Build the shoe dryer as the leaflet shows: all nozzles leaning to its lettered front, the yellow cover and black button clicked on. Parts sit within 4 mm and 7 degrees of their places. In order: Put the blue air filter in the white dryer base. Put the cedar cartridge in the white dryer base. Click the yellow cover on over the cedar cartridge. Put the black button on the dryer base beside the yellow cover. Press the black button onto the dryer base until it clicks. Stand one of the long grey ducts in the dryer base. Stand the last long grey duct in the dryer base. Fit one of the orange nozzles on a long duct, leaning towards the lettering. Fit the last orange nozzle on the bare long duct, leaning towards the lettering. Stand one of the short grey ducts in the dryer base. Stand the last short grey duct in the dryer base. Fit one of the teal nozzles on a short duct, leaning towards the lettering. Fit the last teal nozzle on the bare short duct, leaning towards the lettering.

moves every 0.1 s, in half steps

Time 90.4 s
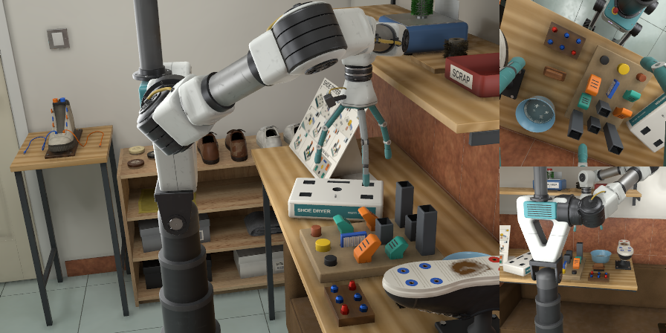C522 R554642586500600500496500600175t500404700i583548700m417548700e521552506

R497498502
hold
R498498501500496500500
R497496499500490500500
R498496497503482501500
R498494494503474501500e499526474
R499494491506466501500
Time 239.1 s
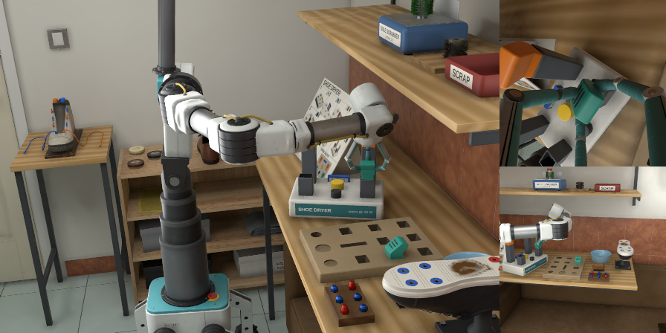C522 R577682680511583554484555418031t500487696i524510699m476510699e487630607

R498512501m530493491
R497512502
R497514502
R497514502
R498514501i471493491
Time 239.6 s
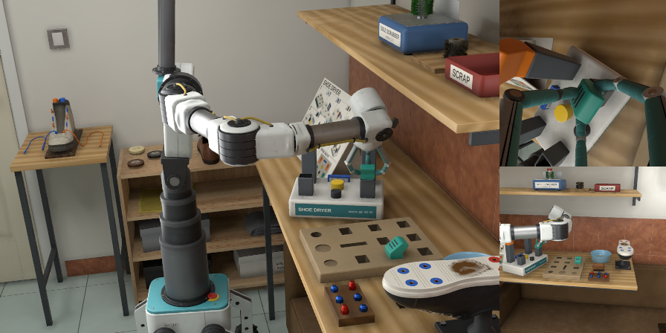C522 R577686680511583554484555418031t500487696i524510699m476511699e486631607

R498514501
R498512501i470493491
R497516502
R498498501
Rt500507498
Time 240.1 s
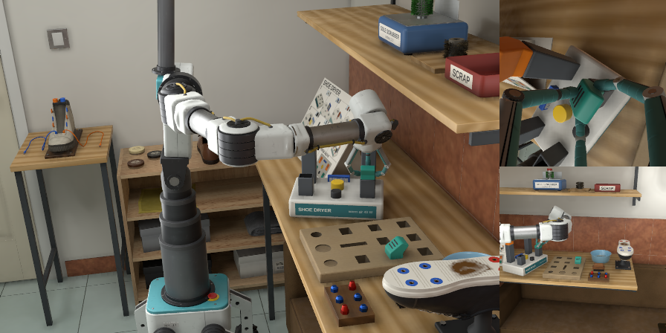C522 R577686679511583555485556418031t500487696i524510699m476510699e486632607

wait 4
R497496502t500505499i478493494m522493494
Rt500502499i492498498m508498498
R497494502t500499500i500501500m500501500
Rt500499500i501501500m499501500
Rt500498500i501501500m499501500
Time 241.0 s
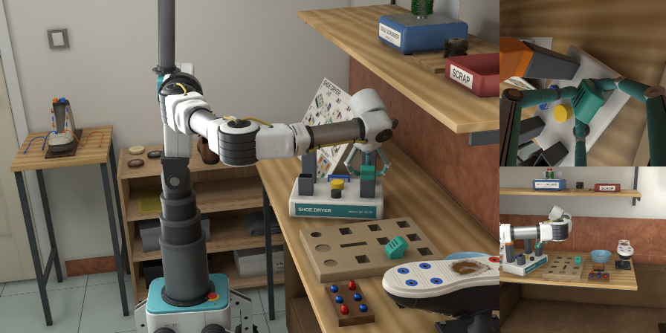C522 R577686679511583554484555418035t500485696i527511699m473511699e486631607

R498492501t500497500i501501500m499501500
R496480491t500492501i504503500m496503500
R495466479t500483502i508507500m492507500
R495462465t500484502i506506500m494507500
R495466450499496498500t500493501i499502500m501502500
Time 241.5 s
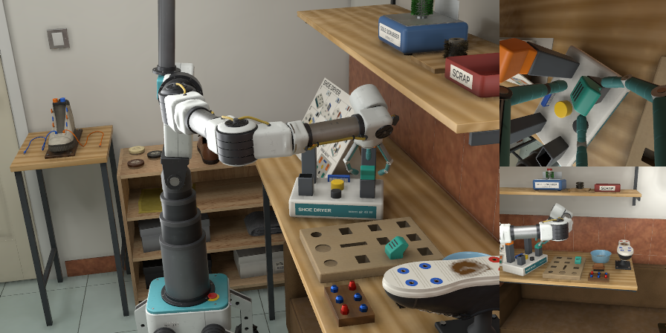C522 R577682676511583554484555418060t500467699i534518699m467518699e485631606

R500480425495490493500t500494501i501502500m499502500
R503492398488482489500t500490501i506505500m493505500
R508506376479476487500t500485500i512508500m488508500
R510516365470476491500t500484500i514508500m486509500
R513528363462476494500t500489500i509505500m492505500e513486508
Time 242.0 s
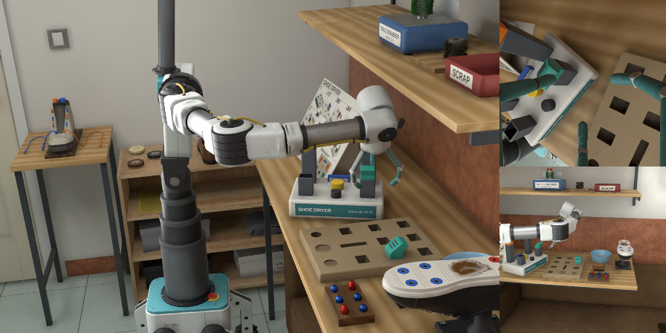C522 R578682657511587548497549413088t500451699i544525699m456525699e483630605

R514534364454480497500i504502500
R514540367447482500500
R512544368443484502500
R514548372438486506500
R514552374436488505500
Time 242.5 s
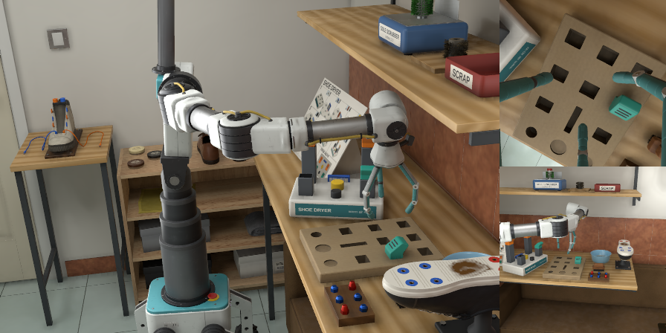C522 R581692625505599515509514401096t500445699i547527699m453527699e487627607

R514556382434490506500
R513554392437492504500
R509552414452496504500
R506548438470498501500
R502550460483498500500
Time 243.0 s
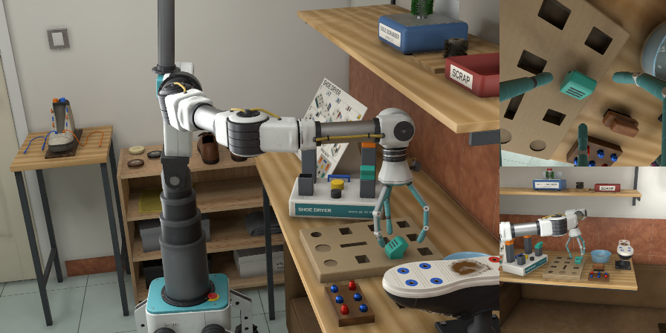C522 R584703605502598482513481403096t500445699i547527699m453527699e492627610

R500550476
R498538489
R498522497
hold
hold
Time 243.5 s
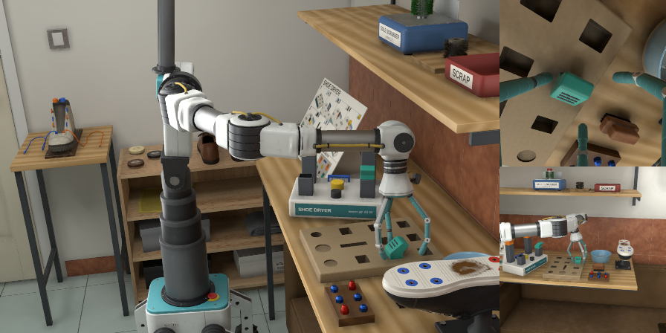C522 R584709602503598479514479403096t500445699i547527699m453527699e492629610

hold
R498498504500502500500
R498500504t500503500i498499500m503498500
Rt500509500i493496500m507496500
R498500504502502499500t500512500i490494500m511494500
Rt500512500i490494500m510494500
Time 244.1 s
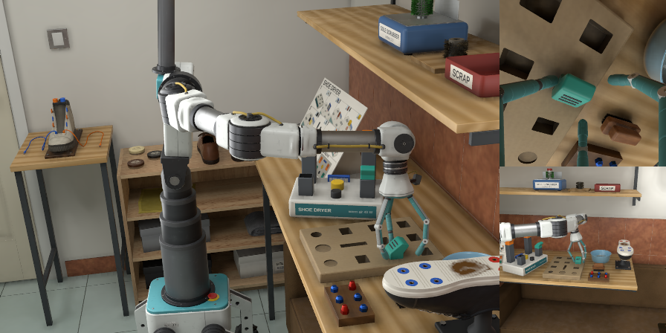C522 R584710602503598480513479403077t500455700i539523699m462522699e492629610

R497496502t500499500i490494500m510494500
R497496499500500500500t500498500i490494500m510494500
Ri490494500m510494500
Ri489494500m510494500
Ri489494500m510494500
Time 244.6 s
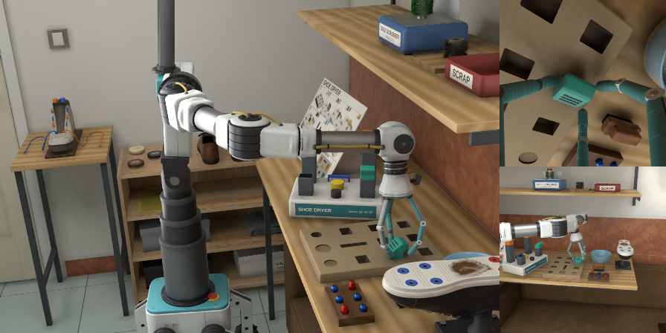C522 R584710602503598480513480403052t500454700i523513700m478513699e492629610

Ri489494500m510494500
Rt500501500i494497500m506497500
Rt500507499i496498498m504498498
Rt500513498i492495496m508495496
Rt500515498i489493495m511493495
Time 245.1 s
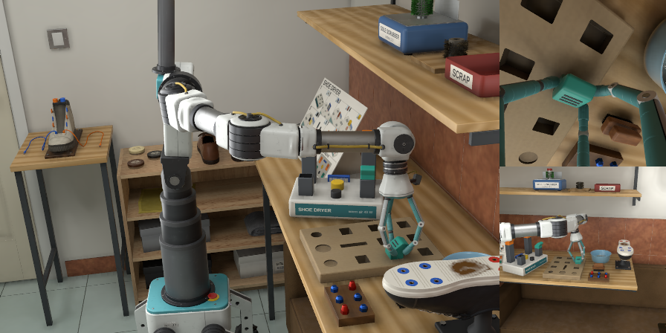C522 R584710602503598480513480403036t500457699i512509698m487509698e492629610

Rm509493497
hold
R497494502
R497476502e504488502
R495458503
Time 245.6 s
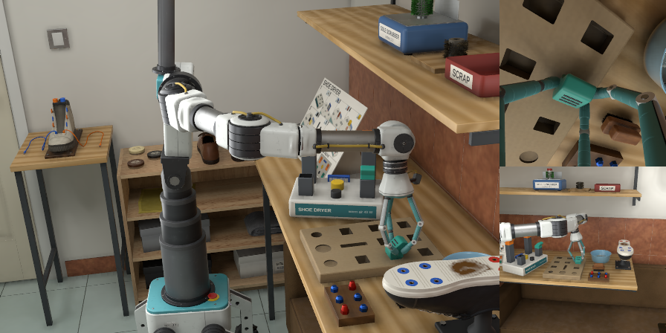C522 R584709602503598480513480403033t500457699i509509697m490509697e492629610

R488448508502504499500
R477448516502508496500
R453446530504520495500
R431442547506532491500
R413436567509544489500
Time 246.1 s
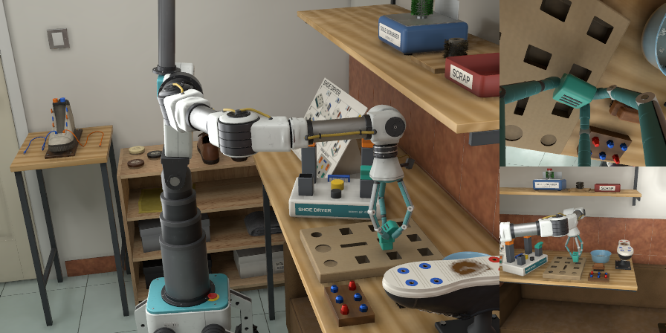C522 R577698607504598482501482402032t500458699i509509697m491509697e487626607

R403434581511554488500
R399436593512560489500
R402438601513566491500
R403444607512570492500
R409448611510572493500
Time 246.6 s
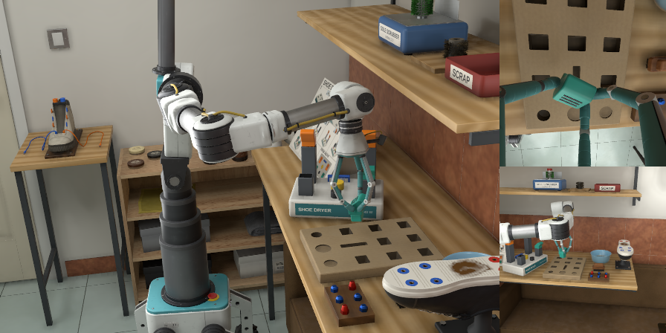C522 R560688623506599487465490407032t500458699i509509697m491509697e473626601

R413454617511576495500
R418458621511578498500
R423464625511580498500e508488502
R427466627510582500500e522486507
R430472632508584502500e532482512
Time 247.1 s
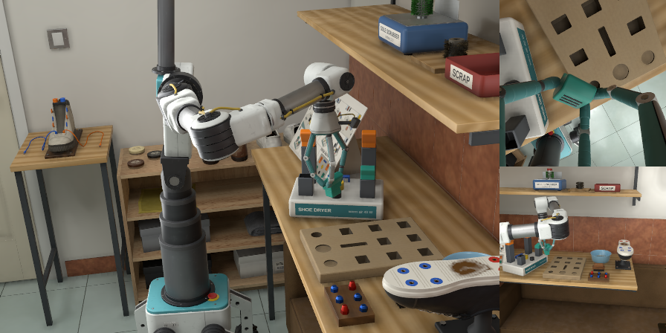C522 R543680649503600491419497441032t500458699i509509697m491509697e473624601

R434476634508584504500e546482517
R441482637507584507500e555480523
R444488638508586509500e561480529
R448494637508584512500e569482533
R454500631507580514500e568484536
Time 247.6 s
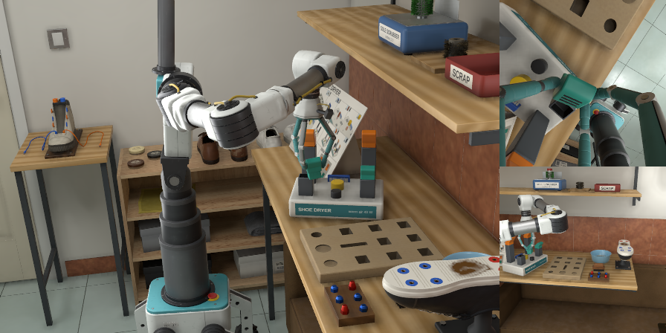C522 R532677676495600497400495493032t500458699i509509697m491509697e484620606

R465504609508566516500e555490530
R475506580507550514500
R484504547507532510500
hold
hold
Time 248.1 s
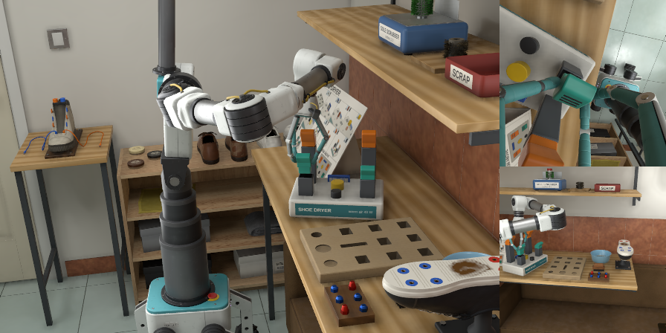C522 R527678689487599503403487520032t500458699i509509697m491509697e492618611

hold
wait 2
R499500503
R504504502498500501500
R506508501
R506508501
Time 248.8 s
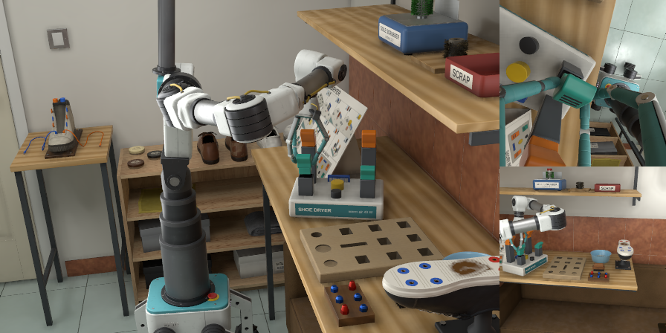C522 R528679689487599503403486521032t500458699i509509697m491509697e493618612

R501506502
R498508501
R497510502
R497512502
R497512502
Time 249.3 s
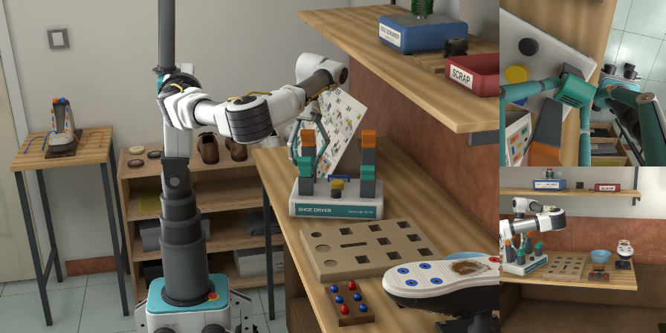C522 R528681689486599503403486521032t500458699i509509697m491509697e493619612

R499512503
R499514503
R498514501
R497514502
R497512502
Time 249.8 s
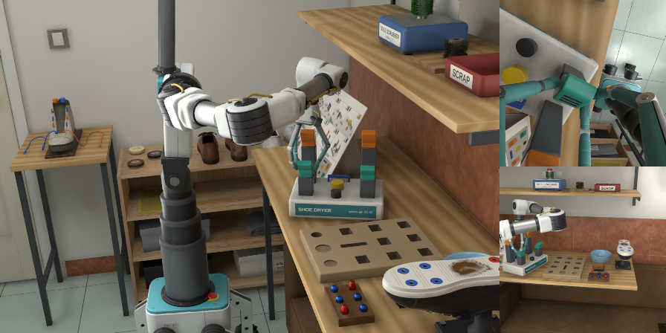C522 R528685689486599503403486520032t500458699i509509697m491509697e493620611

R497512502
R499514503
R498514501
R498514501
R498514501
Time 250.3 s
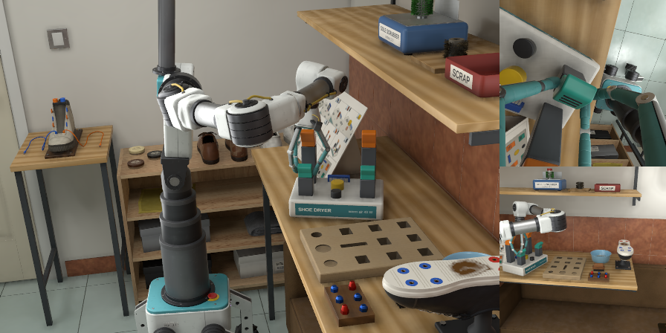C522 R528687689486599503403486521031t500458699i508509696m492509697e493621611

R498516501
R498496501
hold
hold
hold
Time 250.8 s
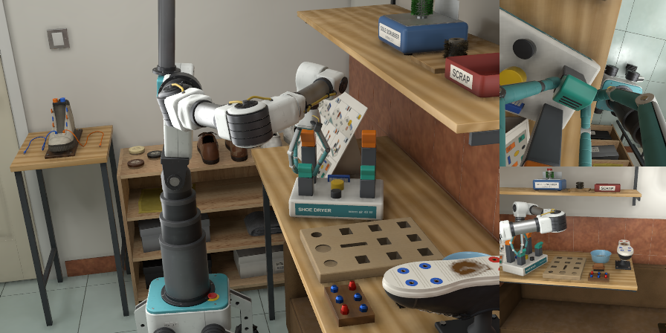C522 R528688689487599503403486521030t500459699i506509696m493509697e493622611

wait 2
Rt500507499i499496499m502496499
R498498504t500502500i500499500m500499500
Rt500499500i501500500m499500500
Rt500499500i501501500m498501500
Rt500498500i502501500m498501500
Rt500498500i503501500m497501500
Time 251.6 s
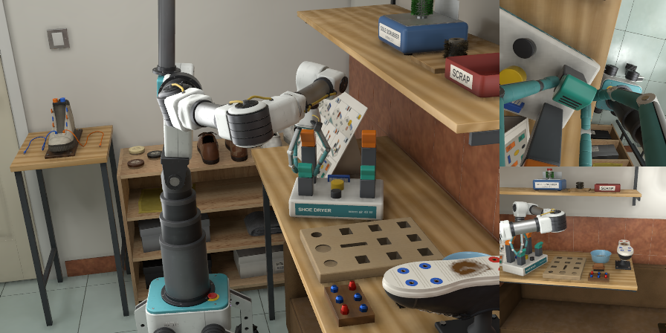C522 R528687689486599503403486521034t500456699i508511696m491511697e493621611

Rt500494500i511504501m490504501
Rt500489500i522509502m479509502
Rt500485500i529513503m471513502
Rt500484500i527512502m473513501
Rt500491501
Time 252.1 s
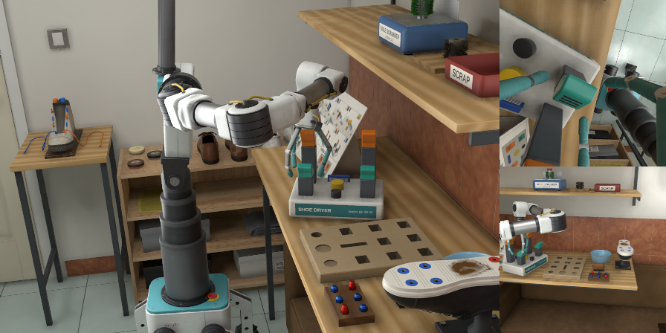C522 R528687689486599503403486521090t500438699i539524699m460524699e493621611

Rt500498500i508503500m492503500
Rt500502500
Rt500504500
Rt500504500
R498496501t500504500
